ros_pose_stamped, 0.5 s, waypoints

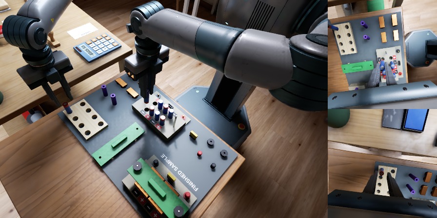R 764 -246 97, 0 0 -100, -100 -4 0, 34. L 546 -60 143, 2 0 -100, -100 -3 -2, 17. Camera 825 264 662, -44 -37 -82, -73 68 8
right_pose: {position: {x: 0.7643, y: -0.2463, z: 0.0975}, orientation: {x: -0.720, y: 0.694, z: 0.002, w: 0.000}}
right_gripper: {position: 0.0338}
left_pose: {position: {x: 0.5457, y: -0.0599, z: 0.1434}, orientation: {x: -0.718, y: 0.696, z: -0.004, w: 0.007}}
left_gripper: {position: 0.0168}

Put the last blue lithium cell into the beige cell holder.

right_pose: {position: {x: 0.7667, y: -0.2428, z: 0.0679}, orientation: {x: -0.720, y: 0.694, z: 0.002, w: 0.000}}
left_pose: {position: {x: 0.5458, y: -0.0585, z: 0.1044}, orientation: {x: -0.718, y: 0.696, z: 0.000, w: 0.004}}
left_gripper: {position: 0.0000}
